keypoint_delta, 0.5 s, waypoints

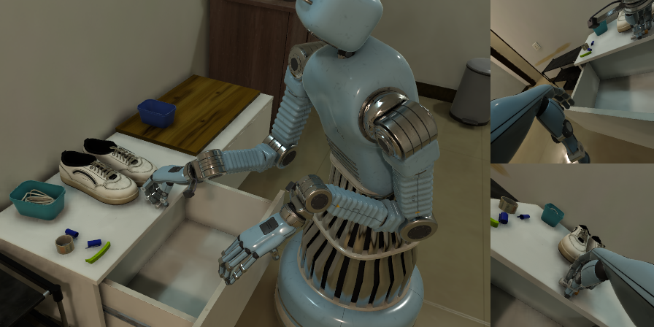R -199 845 1018, -1 100 0, -89 -1 46, 17, tips 17 73 126, 25 109 127, 6 104 127, -11 105 123, -28 107 106. L 65 812 751, 13 99 5, 93 -14 35, 108, tips 16 -23 126, 25 -155 127, 6 -155 127, -11 -156 122, -28 -156 103. Camera 1296, 4 56 83, 100 -6 0

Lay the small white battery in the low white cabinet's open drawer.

R500504499499499502507500498t500497502i500491500m500499500r500490500l500490500 L500500500
